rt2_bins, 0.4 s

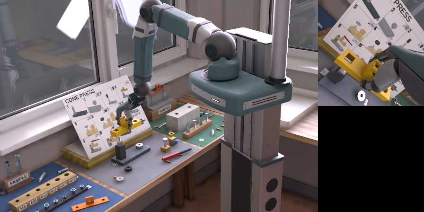R 239 -493 168, -2 0 -100, 34 -94 0, 34, tips 15 21 124, 24 70 126, 7 70 125. Base. Camera 992 1265 1070, -43 -81 -39, -87 49 -5

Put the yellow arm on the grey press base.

0 122 128 127 128 129 127 205 128 128 128 128 128 128 128 128 128 128 128 128
